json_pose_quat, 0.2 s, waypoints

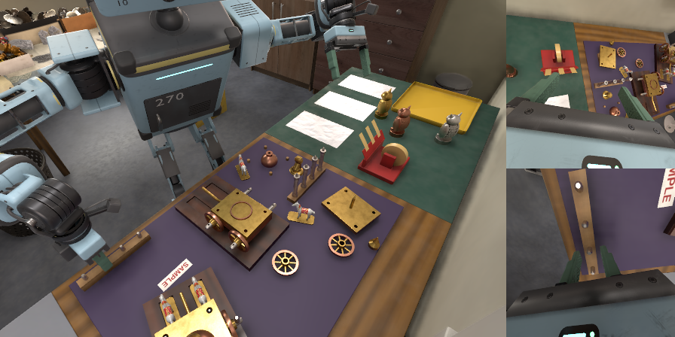R 478 -377 817, 0 0 -100, 92 39 0, 36. L 440 390 1047, 64 -17 -75, -6 -98 18, 110. Base. Camera 929 -213 1399, -62 35 -70, 52 86 -3
{"right": {"position": [0.478, -0.377, 0.817], "rotation": [0.001, 0.552, 0.834, 0.001], "gripper": 0.036}, "left": {"position": [0.440, 0.390, 1.047], "rotation": [0.094, 0.935, 0.004, 0.342], "gripper": 0.110}, "base": [0.000, 0.000, 0.000]}

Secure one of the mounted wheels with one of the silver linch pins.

{"right": {"position": [0.478, -0.377, 0.809], "gripper": 0.022}}
